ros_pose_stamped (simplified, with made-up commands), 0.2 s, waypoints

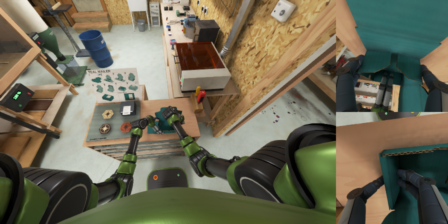R 494 -117 907, 7 0 -100, 2 100 0, 18, tips 0 -18 144, 12 17 145, -12 16 145. L 497 18 910, -3 -65 -76, 100 4 -7, 117, tips 0 68 145, 12 -66 147, -12 -67 146. Base. Camera 100 -6 1761, 52 -5 -85, -9 -100 0
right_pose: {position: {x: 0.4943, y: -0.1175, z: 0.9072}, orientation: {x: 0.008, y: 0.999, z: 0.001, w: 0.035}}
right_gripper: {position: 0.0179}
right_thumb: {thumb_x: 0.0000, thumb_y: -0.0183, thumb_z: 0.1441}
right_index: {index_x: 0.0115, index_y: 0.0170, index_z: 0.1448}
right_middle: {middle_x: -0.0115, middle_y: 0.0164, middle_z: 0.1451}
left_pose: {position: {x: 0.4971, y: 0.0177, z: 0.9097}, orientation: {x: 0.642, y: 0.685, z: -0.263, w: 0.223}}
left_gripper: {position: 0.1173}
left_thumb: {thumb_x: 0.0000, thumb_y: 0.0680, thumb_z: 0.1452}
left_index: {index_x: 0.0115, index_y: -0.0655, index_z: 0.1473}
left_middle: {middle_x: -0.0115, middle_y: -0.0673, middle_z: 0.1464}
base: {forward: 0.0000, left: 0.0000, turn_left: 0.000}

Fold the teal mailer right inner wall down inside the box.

right_pose: {position: {x: 0.4941, y: -0.1168, z: 0.8992}, orientation: {x: 0.007, y: 0.999, z: 0.001, w: 0.033}}
right_gripper: {position: 0.0043}
right_thumb: {thumb_x: 0.0000, thumb_y: -0.0123, thumb_z: 0.1421}
right_index: {index_x: 0.0115, index_y: 0.0150, index_z: 0.1448}
right_middle: {middle_x: -0.0115, middle_y: 0.0144, middle_z: 0.1451}
left_pose: {position: {x: 0.4975, y: 0.0177, z: 0.9094}, orientation: {x: 0.642, y: 0.685, z: -0.263, w: 0.222}}
left_gripper: {position: 0.1026}
left_thumb: {thumb_x: 0.0000, thumb_y: 0.0650, thumb_z: 0.1472}
left_index: {index_x: 0.0115, index_y: -0.0649, index_z: 0.1476}
left_middle: {middle_x: -0.0115, middle_y: -0.0653, middle_z: 0.1474}
base: {forward: -0.0001, left: 0.0001, turn_left: 0.000}
